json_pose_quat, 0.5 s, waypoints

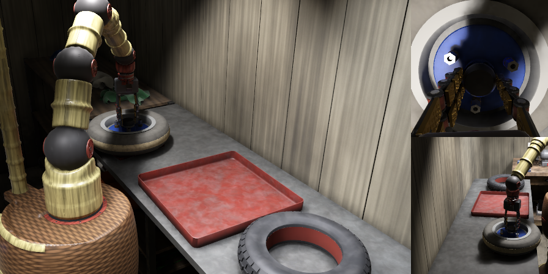R 576 364 118, 0 0 -100, 85 -53 0, 52. Base. Camera -600 -960 849, 72 55 -42, 62 -78 3
{"arm": {"position": [0.576, 0.364, 0.118], "rotation": [0.002, 0.876, 0.482, 0.000], "gripper": 0.052}, "base": [0.000, 0.000, 0.000]}

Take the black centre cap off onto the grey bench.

{"arm": {"position": [0.576, 0.365, 0.132], "rotation": [0.001, 0.876, 0.482, -0.001], "gripper": 0.043}}
